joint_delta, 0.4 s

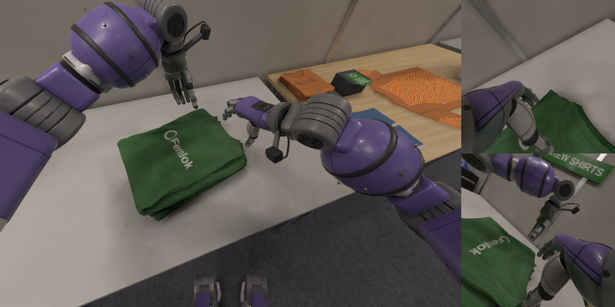R joints 67 41 -45 133 35 -64 29, 477 -19 965, 31 25 -92, 69 60 40, 83, tips 15 -3 124, 21 95 126, 4 96 126, -12 97 122. L joints 105 27 -64 77 58 -102 73, 603 134 965, -31 -20 -93, -79 -49 37, 84, tips 15 3 125, 21 -96 126, 4 -97 126, -12 -97 122. Torso joints 403. Base. Head 0 54. Camera 169 0 1273, 59 0 -81, 0 -100 0

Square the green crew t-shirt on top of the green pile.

R595566524444750487366507t500497500i500504500m500503500r500503500 L491653518657525544370505t500503500i500498500m500497500r500497500 T501 B500500500
